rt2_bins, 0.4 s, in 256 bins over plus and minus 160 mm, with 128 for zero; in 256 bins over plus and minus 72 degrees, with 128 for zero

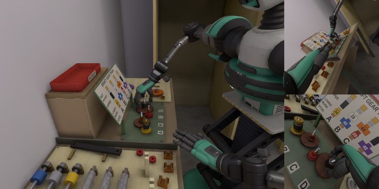R 413 -308 47, 1 0 -100, 99 12 1, 41, tips 15 19 124, 24 75 125, 6 75 125, -10 40 66, -21 39 60. L 320 109 52, 16 -44 -88, -31 83 -47, 29, tips 55 -104 74, 27 -141 100, 5 -153 102, -18 -145 97, -40 -122 85. Base. Camera 575 507 547, -16 -87 -47, -98 20 -3

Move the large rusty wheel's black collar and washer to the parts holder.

0 128 128 128 128 128 128 229 129 140 126 128 121 127 128 120 127 128 128 127 128 128 127 128 128 128 128 128 128 180 128 128 128 128 128 128 128 128 128 128 128 128 128 128 128 128 128 128
